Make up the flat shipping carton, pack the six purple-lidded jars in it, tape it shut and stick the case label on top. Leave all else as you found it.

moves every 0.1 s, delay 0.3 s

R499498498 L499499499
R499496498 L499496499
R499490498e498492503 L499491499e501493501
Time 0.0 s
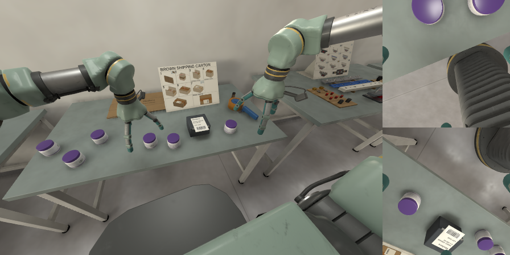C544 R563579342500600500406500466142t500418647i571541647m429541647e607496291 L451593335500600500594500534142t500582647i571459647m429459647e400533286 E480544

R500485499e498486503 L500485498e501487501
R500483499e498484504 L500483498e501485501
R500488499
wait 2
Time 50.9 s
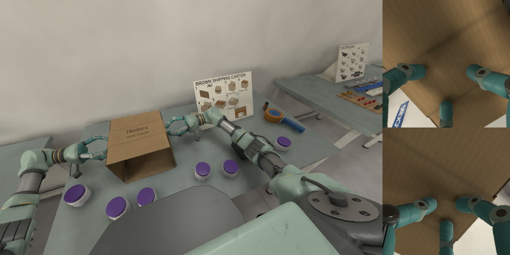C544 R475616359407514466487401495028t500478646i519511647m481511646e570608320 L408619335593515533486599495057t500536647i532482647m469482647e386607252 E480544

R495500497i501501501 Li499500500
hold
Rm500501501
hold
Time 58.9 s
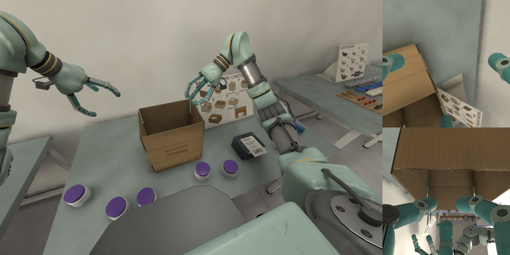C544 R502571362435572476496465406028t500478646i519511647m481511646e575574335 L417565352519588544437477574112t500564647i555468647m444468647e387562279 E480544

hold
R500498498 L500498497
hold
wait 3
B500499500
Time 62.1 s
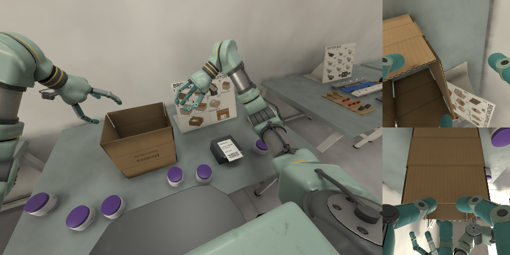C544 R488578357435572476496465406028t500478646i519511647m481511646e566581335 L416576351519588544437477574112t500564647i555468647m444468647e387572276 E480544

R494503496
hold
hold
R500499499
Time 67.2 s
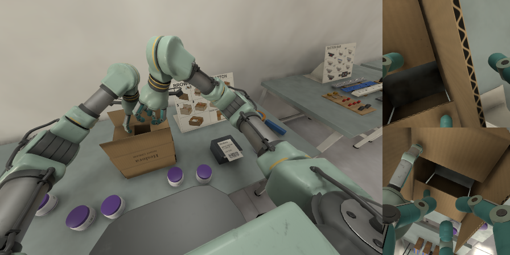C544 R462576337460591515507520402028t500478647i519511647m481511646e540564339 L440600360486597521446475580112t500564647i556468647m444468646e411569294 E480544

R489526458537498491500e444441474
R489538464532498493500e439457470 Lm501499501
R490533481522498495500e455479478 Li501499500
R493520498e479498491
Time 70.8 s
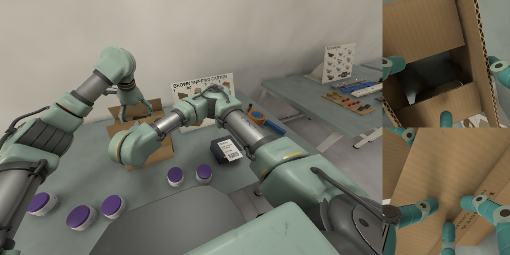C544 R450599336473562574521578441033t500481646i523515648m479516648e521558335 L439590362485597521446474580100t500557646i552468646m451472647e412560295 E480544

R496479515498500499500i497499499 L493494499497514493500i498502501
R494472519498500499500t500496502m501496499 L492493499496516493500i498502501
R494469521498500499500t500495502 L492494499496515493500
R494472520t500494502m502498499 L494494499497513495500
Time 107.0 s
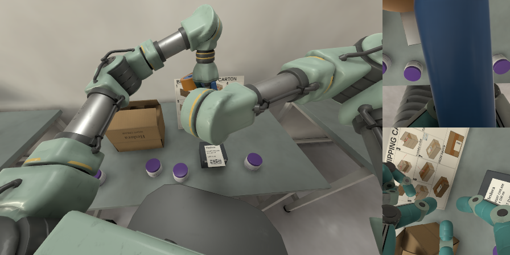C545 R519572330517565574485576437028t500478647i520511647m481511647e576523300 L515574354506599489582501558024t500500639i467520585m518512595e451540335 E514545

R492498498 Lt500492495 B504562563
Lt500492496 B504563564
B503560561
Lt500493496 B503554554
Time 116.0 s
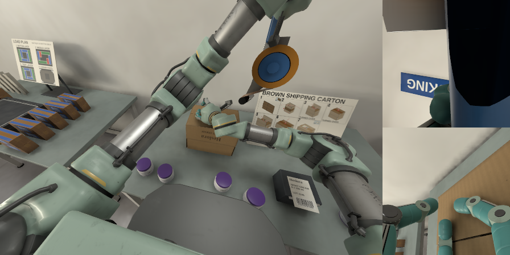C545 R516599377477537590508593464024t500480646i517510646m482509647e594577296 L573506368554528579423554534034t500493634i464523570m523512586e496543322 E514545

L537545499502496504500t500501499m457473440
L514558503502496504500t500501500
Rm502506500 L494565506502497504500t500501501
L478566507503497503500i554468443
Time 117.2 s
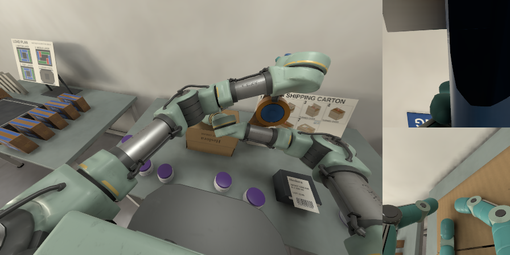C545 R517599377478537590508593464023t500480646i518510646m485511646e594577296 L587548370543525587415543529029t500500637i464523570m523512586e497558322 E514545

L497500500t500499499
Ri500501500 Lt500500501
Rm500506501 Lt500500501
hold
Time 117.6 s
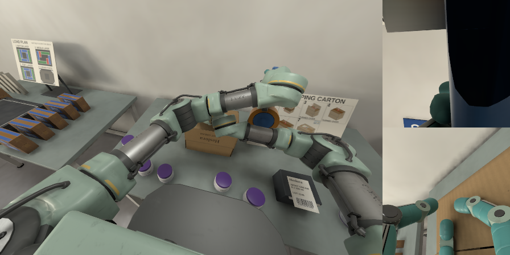C545 R517599377478537590508593464024t500480646i517510647m483510646e594577296 L583556370542525587415545529030t500499636i464523570m523512586e492566324 E514545

L496497502500501503500t500499499i555470442m458471441
R499505499 L491497511500501505500
R499507499 L484496521500502507500i556470442m459471441
R499508499 L481496522500502508500t500499500
R499509500 L480496517501502508500
R500508499i502504501 L484498510501503509500t500498499m459471442
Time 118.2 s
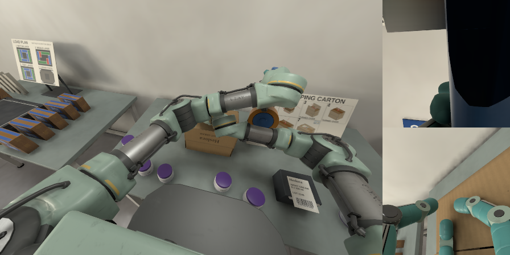C545 R517599377478537590508593464024t500480646i517510647m483510647e594577296 L583557371542525587415544528030t500498636i464523570m523512586e492566324 E514545

Ri503505501 L487498505502504511500t500499500
L490498503503504512500i556471442
Ri504507502m503510501 L492496503504505512500t500501500
Ri505508502m504511500 Lt500501500m460470442
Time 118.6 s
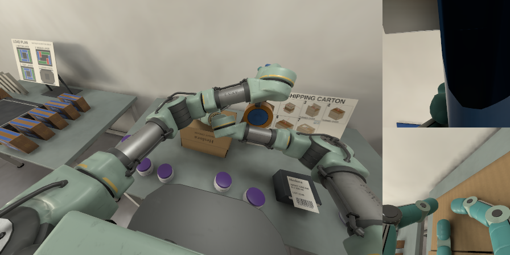C545 R516600377478536590508593464022t500480646i515506646m481507647e593578296 L578556376541527587414543527031t500497636i464523570m523512586e488565326 E514545

Ri506508502 L494496503503504510500t500501500i557471442
Ri506509502m504512500
Ri506510503m504513501 L495497502
Rm504513501 Li557472443
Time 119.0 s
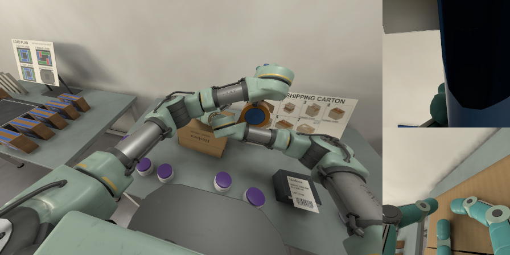C545 R516600377478536591508593464021t500480646i515506645m481507647e593578296 L577556377541527587413540528030t500498636i464523570m523512586e487564327 E514545

Ri505510503m503513501
Ri505510502m503513500 Lt500500499
Rm503513500 L492496500503506509500t500499499
Ri504510502m503513500 L480488489504512508500t500500501e468491514
Ri504511502m502514500 L467479478506518508500t500500501i558473443
L463470476507518507500
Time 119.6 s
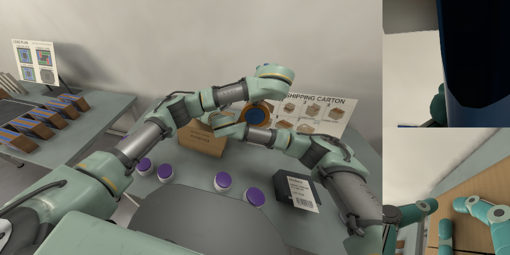C545 R516599377478536591508593465023t500480646i518508647m483509647e593578296 L577556377540527588413540528030t500499636i464523570m522512586e488564327 E514545

L468466481507514506500
L477465487507508504500
L484466491507505503500i558474443
Rm502513501 L486469494506503501500
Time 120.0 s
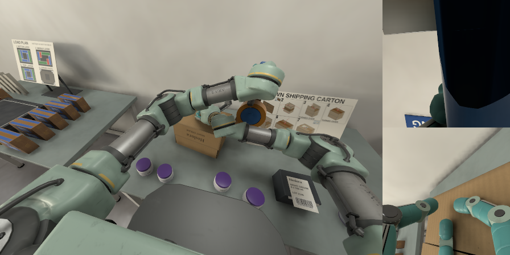C545 R516599377478536591508593465023t500480646i517509646m483510646e593578296 L572552372549524584416540537030t500498637i464523570m522512586e478564330 E514545

L485475496504503498500t500499499
L482483499501502495500i559474443
L479491501499501493500
L475500504i559475443
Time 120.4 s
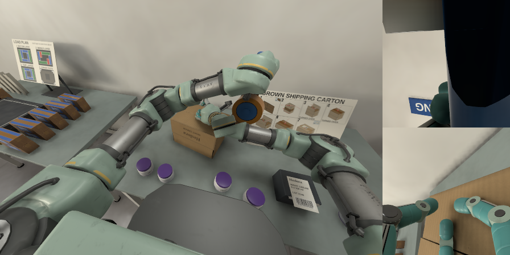C545 R516599378478536591508593465023t500480646i517510647m483510646e593578296 L567542368553519583419541542030t500499637i464523570m522512586e474562332 E514545

R500508498499502500500 L473503507498500496500
R498500497499513500500m500513501e481503508 L471504510499500497500e470507504
R497490496499524500500 L469505513499500498500
R488482488499526499500i500511501m497514502 L464505516500500499500
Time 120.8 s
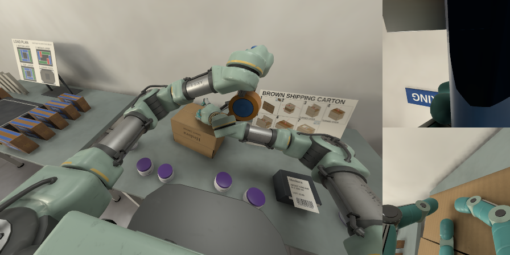C545 R517599377478536590508593465024t500480646i518510647m484510646e594578296 L561539368555514582423546544030t500498636i464523570m522512586e469563333 E514545

R476478477500520498500i499511501 L460504519501501499500t500501501
R468481461i498506500m495508502 L453500521503501499500t500501500
R467486448i498499499m496504501 L447499522504502499500
R476493445i498492499m498494500 L442499523505504499500
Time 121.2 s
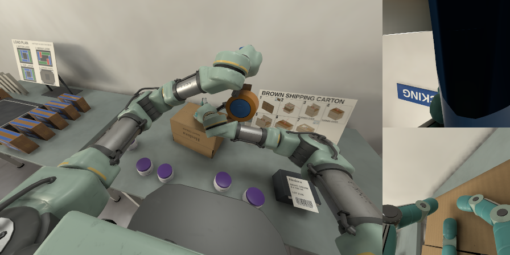C545 R515598377492538592502592462027t500480646i521514648m487515646e585579300 L554540370555515582426555540031t500498636i464523570m522512586e462566334 E514545

R486503451i498492499m500490499 L440499523504506498500t500502501i560476444m462469441
R493512467i499494499m500490499 L441500520501505495500t500501500
R501516481m501494499 L441502522499502493500
R504516491 L440503523498501492500t500500499e436509485
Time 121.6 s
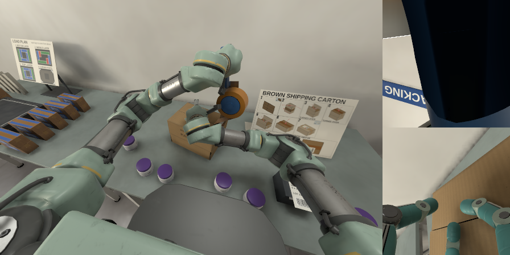C545 R506594365501539592500592461032t500480646i519516647m482521648e573585301 L540540376553513584428559537029t500499636i464522570m521512587e450568334 E514545

R504514496 L438504524497501491500t500499499
R503509498 L449504518497501493500t500501501
Ri506502503 L466503511t500501501
Ri508505504
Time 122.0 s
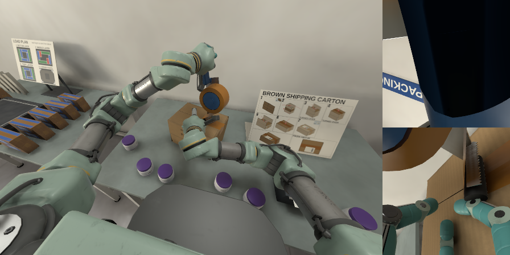C545 R505599357502537593500593463023t500480646i515510646m482510647e572593298 L522539383557509582434564539029t500500636i464522570m521512587e430571332 E514545

Ri508507504 L497503501
R504505501i507508504m499507501
Rt500502500i507509504
Ri507510504m499508502 L500502500
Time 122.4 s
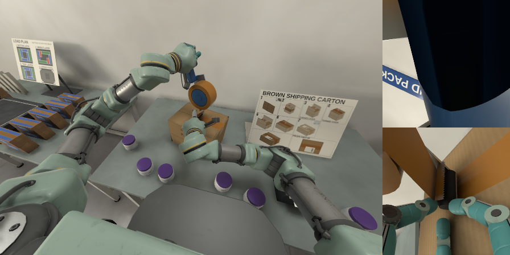C545 R505600357502537593499593463020t500479647i514505645m483505646e572594298 L509539388557505582440571538029t500500636i464522570m521512588e418573328 E514545

Ri507511503m499509502 L480505508497507501500e480505490
Rt500504499i507512503m500510502 L452507521495516498500e454509476
Rt500505498i507512502m500510501 L428508533495518494500e439505467
Rt500509497i507511502m500510501 L417506539496514491500
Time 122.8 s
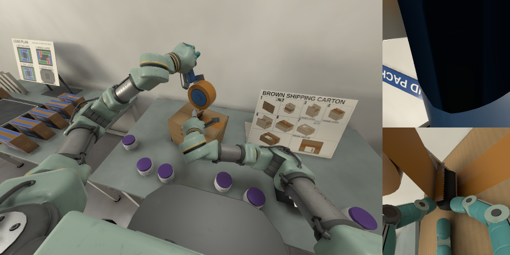C545 R505600357502536593499593464022t500478648i516505646m483506646e572593298 L509539389557505582440571537029t500500636i464522570m521512587e418573328 E514545

Rt500515495i505510501 L417502541498508492500
Rt500515495i498504499m499503500 L418499542497505495500
Rt500516495i489496497m502498499 L414498549497499497500
Rt500520494i483492494m506495497 L410497556497495500500
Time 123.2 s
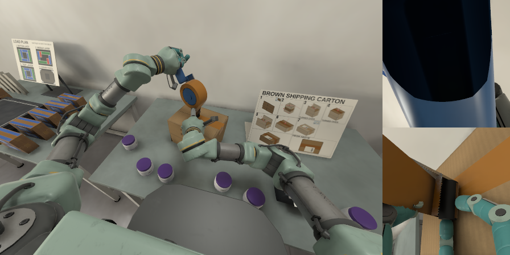C545 R503599357501537593501593463034t500467650i522511648m484510646e570592299 L496544395568503573454580539028t500500636i464522570m520513588e406580321 E514545

Rt500527491i480491491m512494494 L415503553495493505500i560478443
Rt500534488i483492490m513494492 L421502549496492511500t500500499i561478442
Rt500505499i509507505m490509505 L439496537495496505500i561477445
Ri515511508m485513508 L474504517495503503500t500499499i560477443
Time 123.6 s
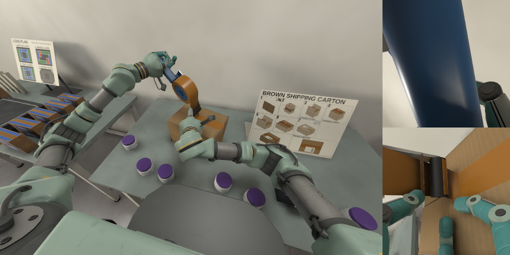C545 R501599356500538592505592462029t500461651i515507645m489505644e569592299 L483547400575489565481591537026t500500636i463520572m518510592e396581313 E514545

Ri516513508m484515508 L490512506494505500500t500498498i560476443
Ri514513506m486514506 L494515504495503498500t500501501i559475442
Ri512513504m488514504 L495516503494502496500i559476443
Ri510513503m490514503 L496513502494501494500i559475443
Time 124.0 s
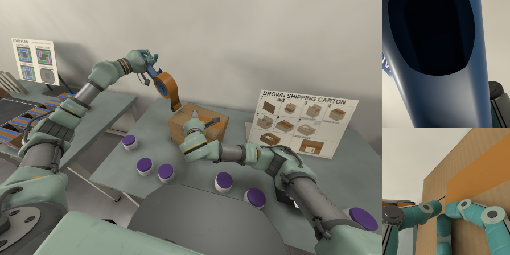C545 R506600357502537593501593463010t500483645i511503643m489502643e573593298 L461549414569496573472591532027t500500635i463521570m519511589e393576311 E514545

Ri509513503 L497510501494501494500
Rm494513503 L498505501494500493500i558475442
Ri506513503m494514503 L499503501
Rm495514503 L500502500496500496500i558474442
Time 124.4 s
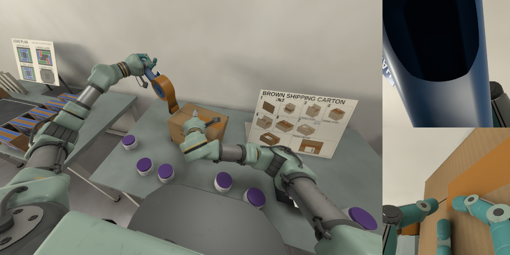C545 R506599357502536593499593464024t500480647i519507647m481507647e573593298 L459554415570497571476593528028t500501636i463521570m519511589e394580312 E514545

Ri506513502
R501507499499500500500i505513502m496514502
hold
Ri504513502m497513502 Li557473442
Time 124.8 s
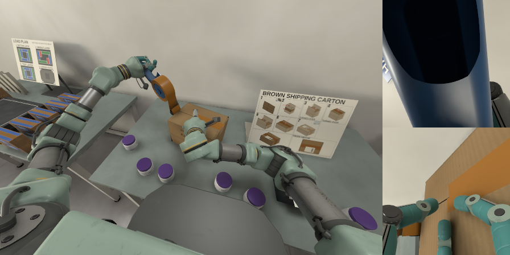C545 R506599357502536593499593464025t500480647i519509647m480509647e573593298 L458555416570496571481595525028t500501636i463521570m519512589e394582312 E514545

Rm497513501
Ri503513501m498513501 L500502500498499498500
R501508499 L497509502497499497500
Ri503513501m499513501 L494518503496499495500
L493525504496500494500t500499500i556472442
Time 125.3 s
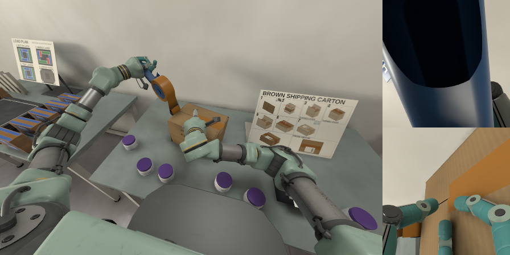C545 R506599357502537593499593463026t500480647i519509647m480510648e573593298 L458556416571496571482595524028t500501636i464521570m520512588e395582312 E514545

Ri502513501m500513501 L495529504496500495500m464469440
L499531502
Rm500512501 L504526500501499502500
Ri501512502m500511501 L508518498506499508500
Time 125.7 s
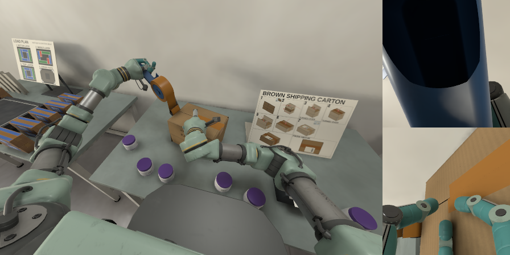C545 R506599357502537593499593463026t500480647i519510647m481510647e573593298 L456558417570495571485597522028t500501636i464521570m519512588e395584311 E514545

L510508498510499515500
Ri500512502m501510501 L508497499514499521500
Ri500511501 L503486502517498524500t500499499i555471441
Rm502510500 L496471506519498524500t500500501
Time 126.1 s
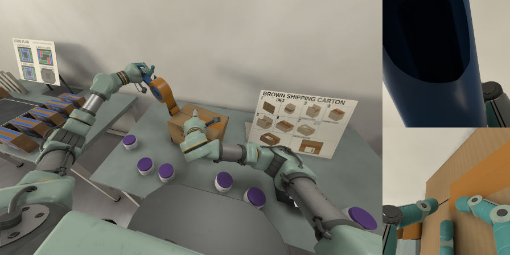C545 R506599357502537593499593463026t500480647i519511647m481511647e574593299 L453562419571495570490598518027t500500636i464521570m519512589e398586312 E514545

Ri500512501m503510500 L487450508517498521500t500501501
Ri500512501 L484443508514499521500t500501500
Rm504511500 L486449507510499517500
Ri499512501 L491464504
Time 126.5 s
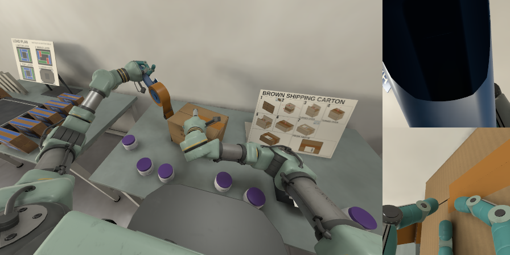C545 R506599357502537593499593463026t500480647i518510647m480510647e573593298 L454560418572500570470590531028t500499636i464522570m520513588e397584313 E514545

Rm504510500
Rm505510500 L499492500499500502500
Li554471442
Ri498512500
